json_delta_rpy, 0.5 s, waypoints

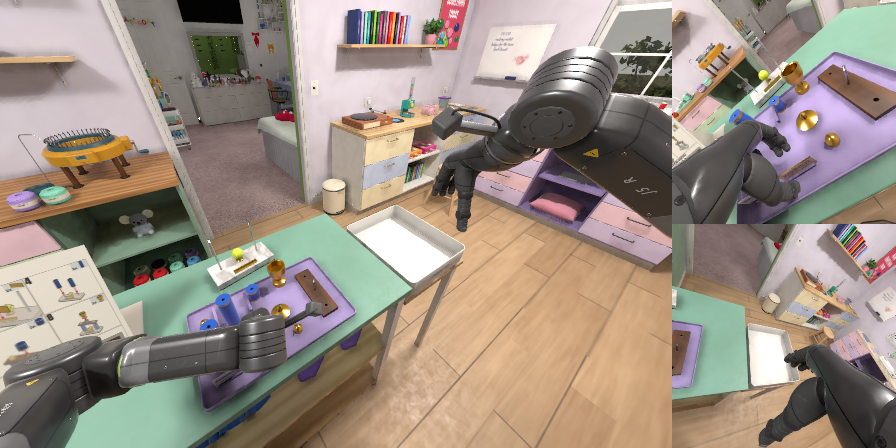R 457 -211 380, 0 0 -100, 100 0 0, 96, tips 15 -12 123, 21 106 124, 4 106 125, -13 107 122, -28 104 102. L 355 162 62, 0 0 -100, -82 -57 0, 44, tips 15 -17 125, 24 -75 126, 7 -75 125, -10 -40 66, -21 -39 60. Base. Head 0 37. Camera 86 0 620, 79 1 -61, 1 -100 0

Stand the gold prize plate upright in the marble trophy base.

{"right": {"position": {"x": -0.1, "y": 0.1, "z": 0.0}}, "left": {"position": {"x": -0.5, "y": 0.3, "z": -5.0}, "grip": 0.26, "thumb": {"thumb_x": 0.1, "thumb_y": -10.2, "thumb_z": 0.0}, "index": {"index_x": 0.0, "index_y": 11.5, "index_z": 0.0}, "middle": {"middle_x": 0.0, "middle_y": 9.6, "middle_z": 0.0}, "ring": {"ring_x": -0.1, "ring_y": 0.7, "ring_z": -0.7}, "little": {"little_x": 0.2, "little_y": 0.0, "little_z": 0.0}}, "base": {"forward": 0.0, "left": -0.1, "turn_left": 0.0}}
